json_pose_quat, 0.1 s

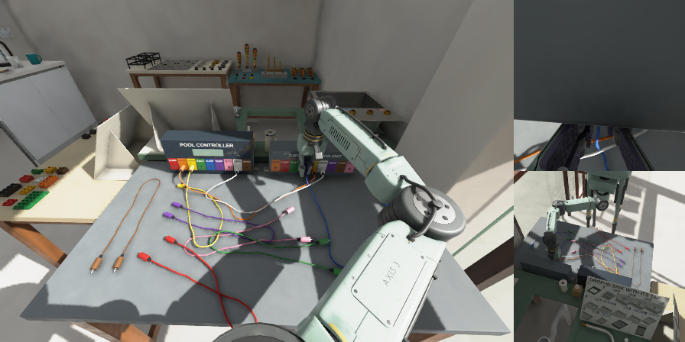R 824 -167 51, 9 1 -100, 8 -100 0, 13. Base. Camera 240 2 516, 78 2 -63, 2 -100 0
{"arm": {"position": [0.824, -0.167, 0.051], "rotation": [0.003, -0.998, -0.038, -0.047], "gripper": 0.013}, "base": [0.000, 0.000, 0.000]}

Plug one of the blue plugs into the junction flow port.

{"arm": {"position": [0.825, -0.167, 0.051], "gripper": 0.023}}
